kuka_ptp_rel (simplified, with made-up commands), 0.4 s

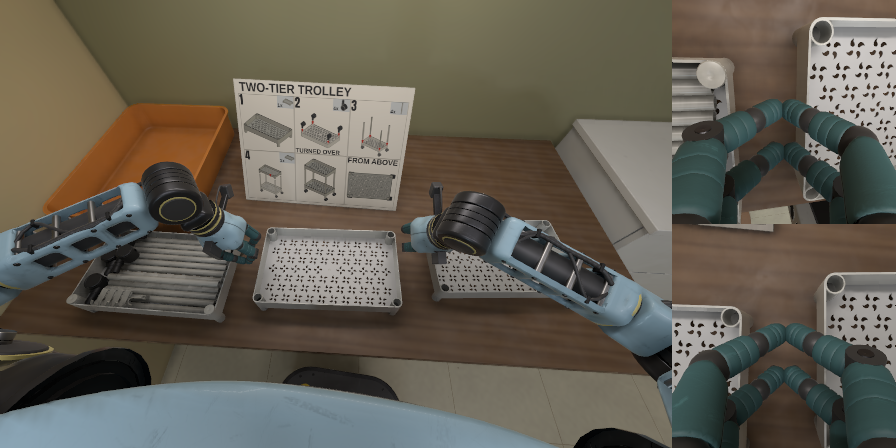R joints 41 45 -60 129 38 -91 150, 436 -125 95, 42 6 -91, 15 -99 0, 0, tips 19 -5 130, 19 8 130, -19 6 131, -19 -7 131. L joints 14 71 -28 135 68 -82 146, 360 236 87, 12 -16 -98, 8 -98 17, 0, tips 19 5 130, 19 -8 130, -19 -7 130, -19 7 130. Torso joints 641. Base. Head 8 56. Camera 123 10 589, 55 8 -83, 14 -99 0

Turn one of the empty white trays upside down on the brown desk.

R: PTP_REL {A1 -3.28, A2 1.55, A3 -1.48, A4 -1.75, A5 -3.80, A6 4.78, A7 -0.11}
R: GRIP(0.2)
L: PTP_REL {A1 -2.74, A2 -1.77, A3 -2.25, A4 -2.53, A5 -3.28, A6 3.94, A7 -1.40}
